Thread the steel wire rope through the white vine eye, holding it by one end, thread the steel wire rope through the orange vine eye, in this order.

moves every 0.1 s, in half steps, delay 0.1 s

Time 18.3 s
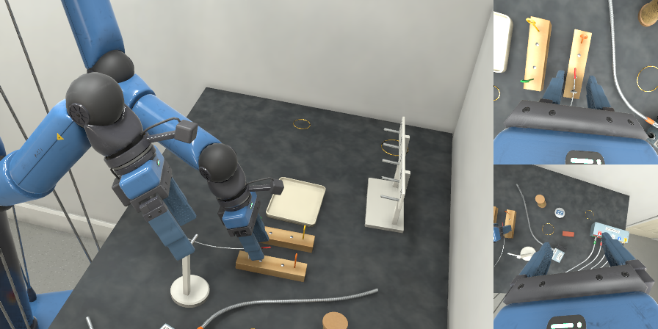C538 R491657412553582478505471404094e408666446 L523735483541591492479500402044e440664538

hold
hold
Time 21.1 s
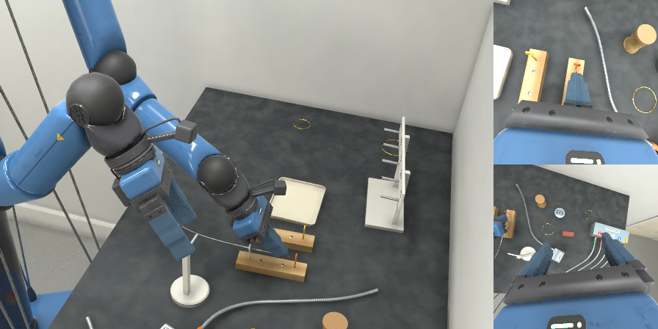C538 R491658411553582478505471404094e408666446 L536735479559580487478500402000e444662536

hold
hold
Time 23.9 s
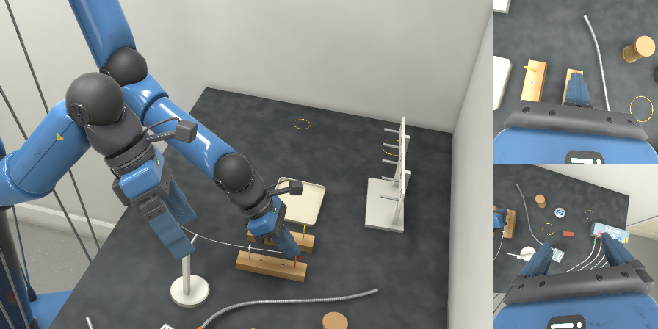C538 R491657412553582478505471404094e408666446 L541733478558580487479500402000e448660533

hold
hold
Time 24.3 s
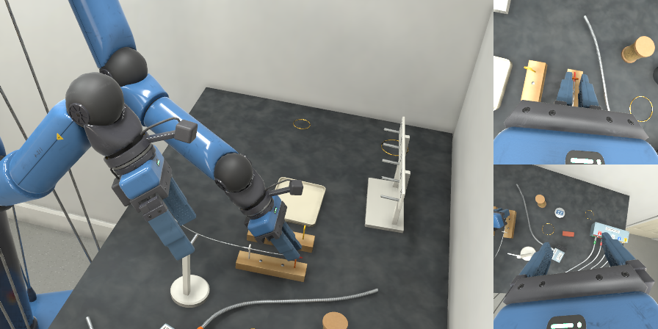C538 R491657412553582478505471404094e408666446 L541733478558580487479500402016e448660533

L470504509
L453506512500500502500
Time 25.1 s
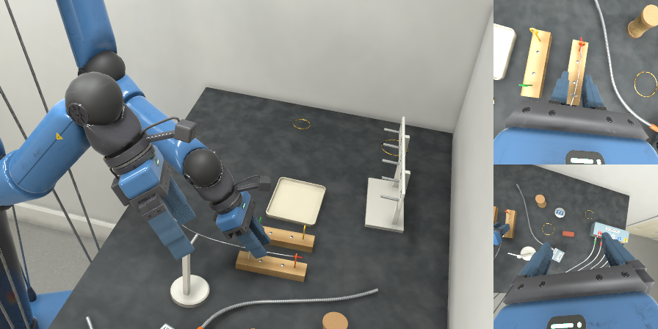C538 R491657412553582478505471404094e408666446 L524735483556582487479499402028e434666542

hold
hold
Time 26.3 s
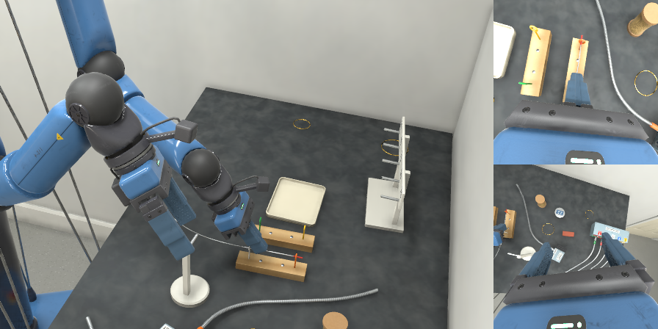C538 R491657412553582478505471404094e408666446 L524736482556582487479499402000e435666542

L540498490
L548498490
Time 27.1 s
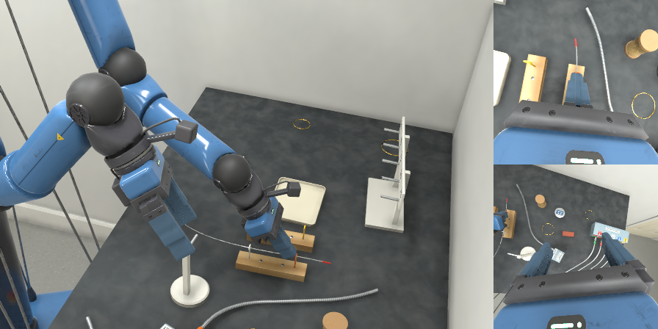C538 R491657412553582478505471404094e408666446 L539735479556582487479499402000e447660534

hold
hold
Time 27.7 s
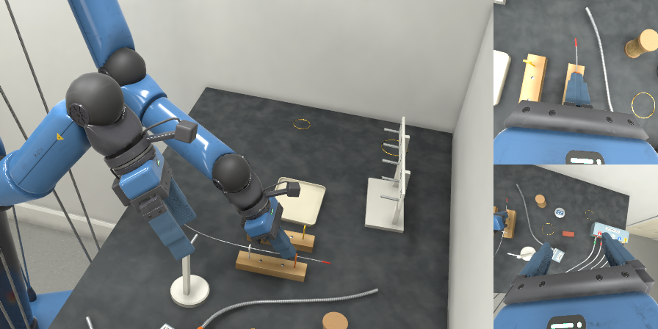C538 R491657412553582478505471404094e408666446 L539735479556582487479499402001e447660534

hold
hold
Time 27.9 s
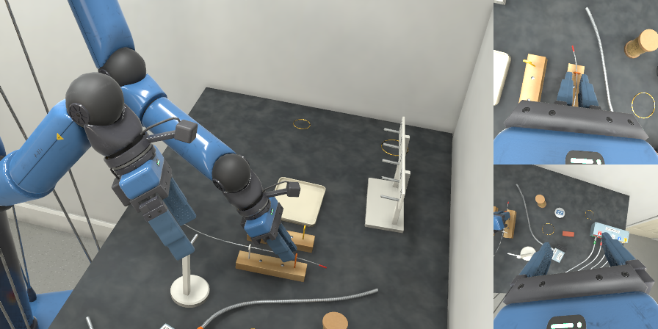C538 R491657412553582478505471404094e408666446 L539735479556582487479499402024e447660534

hold
L498490500500500500540
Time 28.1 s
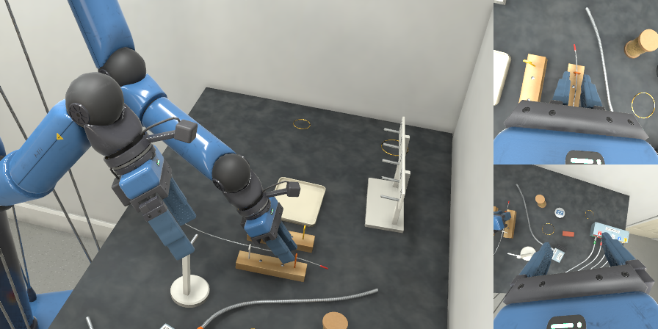C538 R491657412553582478505471404094e408666446 L539735479556582487479499402024e447660534

L496472502500500500540
L490458504500500500540
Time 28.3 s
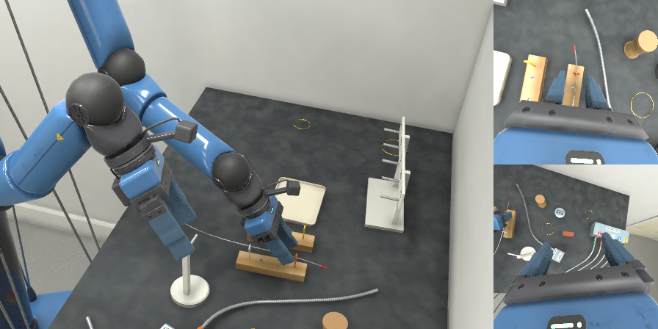C538 R491657412553582478505471404094e408666446 L539734479556582487479499402045e447660534

L482452505500500498540
L468448507500500498527
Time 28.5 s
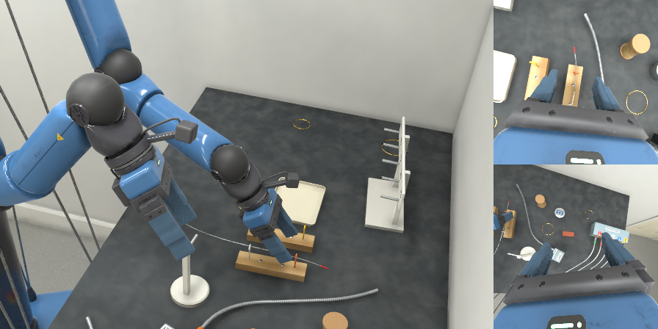C538 R491657412553582478505471404094e408666446 L536727480557581487479499402081e443663537

L451446512500500496500
L441448516500500496500
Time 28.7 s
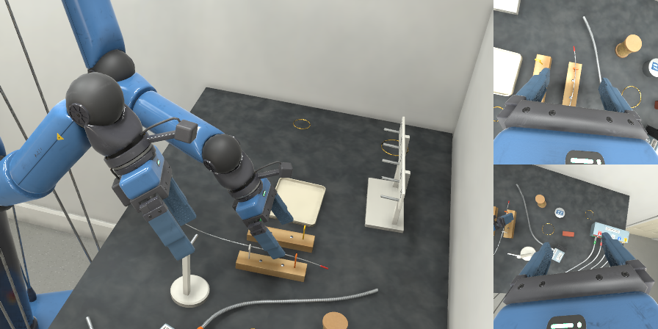C538 R491657412553582478505471404094e408666446 L531721481558581487479500402094e438665541

L435448515500500496500
L439454515500500496500
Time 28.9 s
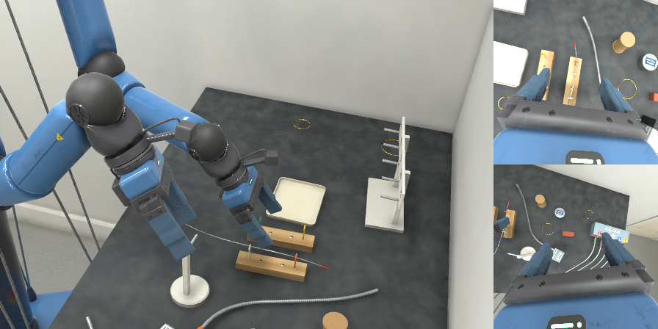C538 R491657412553582478505471404094e408666446 L524715482559580487479500402094e432667545

L451466512500500496500
L470478507
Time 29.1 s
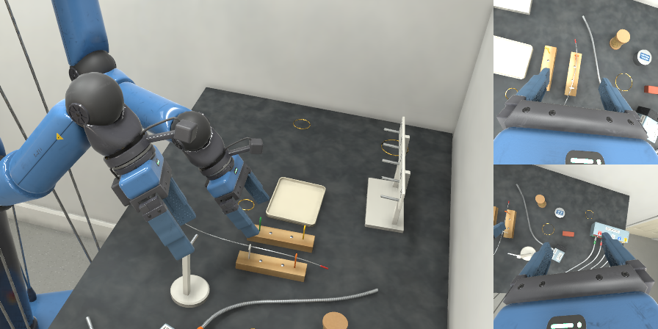C538 R491657412553582478505471404094e408666446 L518711484560579487478500402094e427668548

R500500500
L498500500
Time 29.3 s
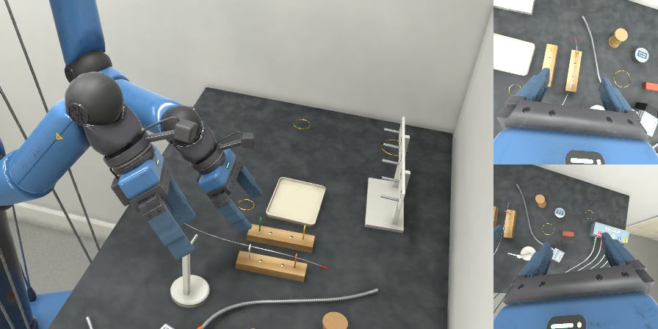C538 R491657412553582478505471404094e408666446 L517710484560579487478500402094e426668549

hold
L500500500
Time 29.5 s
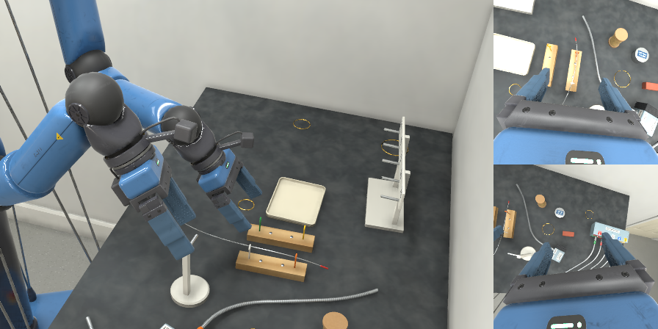C538 R491657412553582478505471404094e408666446 L517710484560579487479500402094e426668549

hold
hold
hold
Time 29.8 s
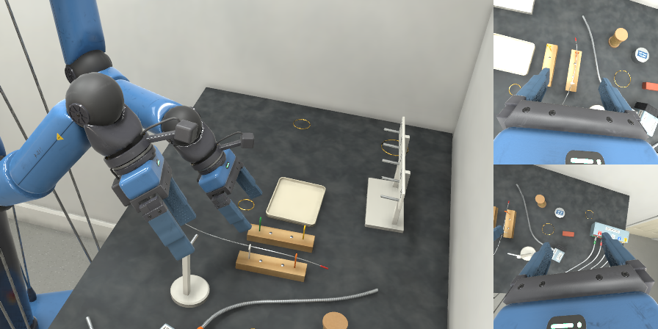C538 R491657412553582478505471404094e408666446 L517710484560579487479500402094e426668549

hold
hold
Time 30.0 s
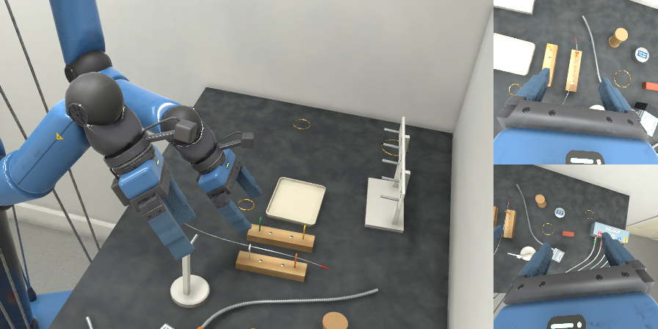C538 R491657412553582478505471404094e408666446 L517710484560579487479500402094e426668549

hold
hold
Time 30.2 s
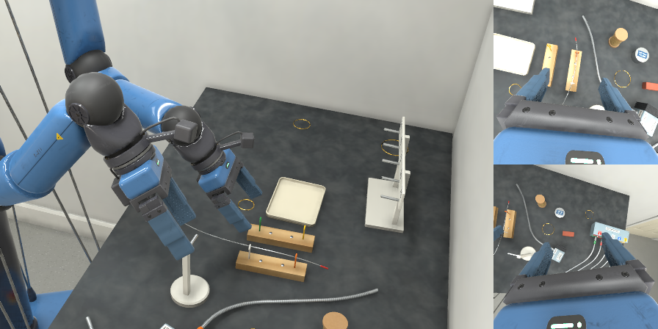C538 R491657412553582478505471404094e408666446 L517710484560579487479500402094e426668549

hold
hold
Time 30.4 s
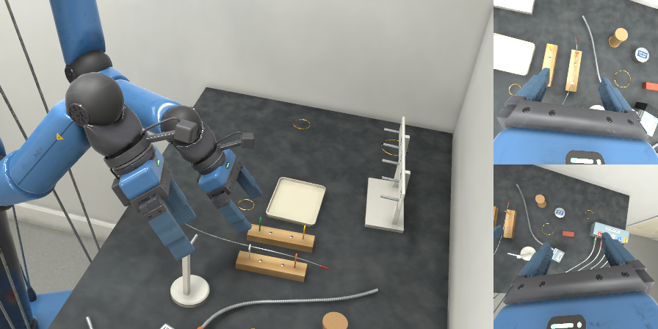C538 R491657412553582478505471404094e408666446 L517710484560579487479500402094e426668549

hold
hold
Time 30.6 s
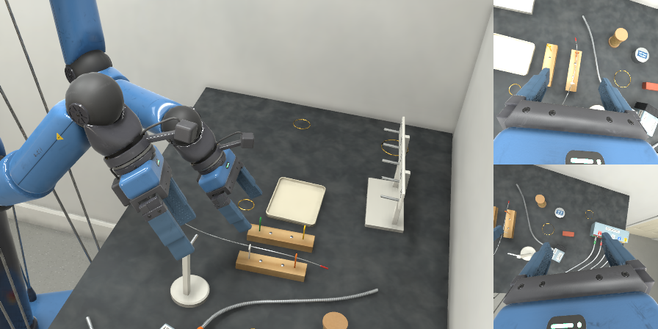C538 R491657412553582478505471404094e408666446 L517710484560579487479500402094e426668549

done
